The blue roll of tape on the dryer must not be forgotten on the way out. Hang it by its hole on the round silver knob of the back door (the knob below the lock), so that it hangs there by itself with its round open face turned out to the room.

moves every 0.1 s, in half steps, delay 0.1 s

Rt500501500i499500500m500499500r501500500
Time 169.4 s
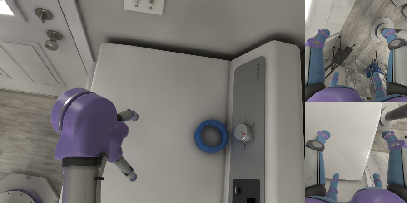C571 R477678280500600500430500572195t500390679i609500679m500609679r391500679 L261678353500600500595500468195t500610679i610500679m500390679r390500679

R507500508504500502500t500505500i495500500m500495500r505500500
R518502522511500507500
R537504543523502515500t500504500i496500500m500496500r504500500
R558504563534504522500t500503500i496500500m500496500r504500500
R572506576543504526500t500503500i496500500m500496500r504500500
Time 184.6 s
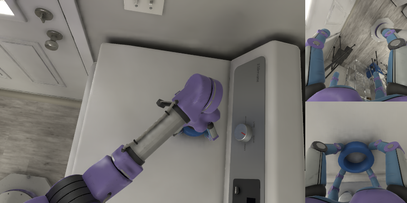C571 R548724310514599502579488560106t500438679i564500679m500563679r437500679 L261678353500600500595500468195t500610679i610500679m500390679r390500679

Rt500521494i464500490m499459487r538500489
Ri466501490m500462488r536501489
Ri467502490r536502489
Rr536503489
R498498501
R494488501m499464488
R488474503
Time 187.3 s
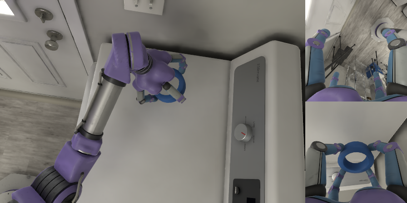C571 R521704336548587507565459564102t500438679i561500678m500560679r439500679 L261678353500600500595500468195t500610679i610500679m500390679r390500679

R433476563512492465500t500519495i467505491m499464489r536506489
R432478558513492467500
R431476552516492468500
R431480545518490468500
R433480540518488468500
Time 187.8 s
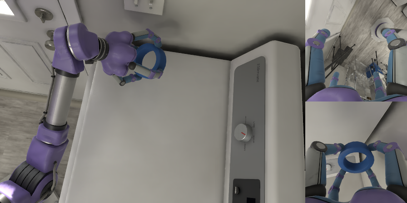C571 R504697352571567521544434561102t500439678i561500678m500560679r439500679 L261678353500600500595500468195t500610679i610500679m500390679r390500679

R435484531519488470500
R438486525520486472500
R442488520522484473500
R445490516522482473500
R447492513523480475500
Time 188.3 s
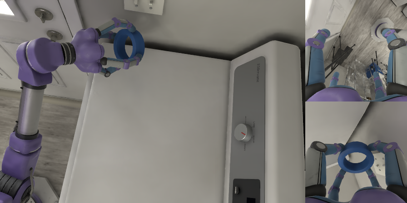C571 R488692360581542541518416551102t500439678i561500678m500560679r439500679 L261678353500600500595500468195t500610679i610500679m500390679r390500679

R448494510523480475500
R448496510521478476500
R446498511519476477500i468505490r537506488
R445498509519476477500
R443502510519474477500
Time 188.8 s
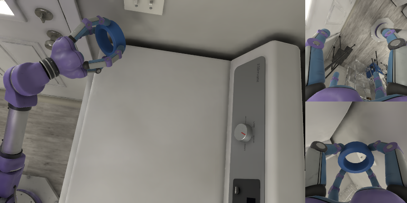C571 R473689364577516562491407535102t500439678i561500678m500560679r440500679 L261678353500600500595500468195t500610679i610500679m500390679r390500679

R440506512518472480500
R439508510518472480500
R435512508516472479500
R431516508516470479500t499517495i468506491r537507488
R428522508515468482500
